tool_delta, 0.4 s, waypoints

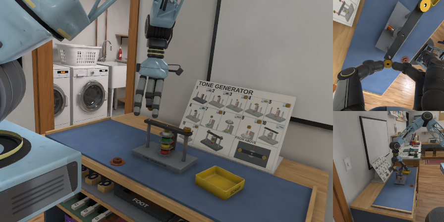R -35 226 878, 0 100 -8, -12 -8 -99, 18, tips 0 -23 158, 30 94 176, 0 18 161, -30 95 176. Camera 411, 2 26 97, 100 -9 0

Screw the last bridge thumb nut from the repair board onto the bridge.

R498508498499500499486t500508496m500488494r500500500
